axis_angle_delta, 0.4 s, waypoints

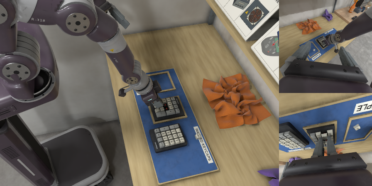R 447 -284 914, 44 -13 -89, 27 96 0, 15. L 369 -110 1161, 41 -74 -53, -87 -49 1, 94. Base. Camera 126 -725 1678, 29 54 -79, 88 -47 0

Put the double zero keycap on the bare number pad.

right position: 0.0 0.0 -0.6; rotation: 0.13 -0.13 -0.98 0.3; gripper: 1.1
left position: 0.0 0.0 0.0; rotation: 0.77 -0.63 -0.11 0.1
base: 0.0 0.0 0.0
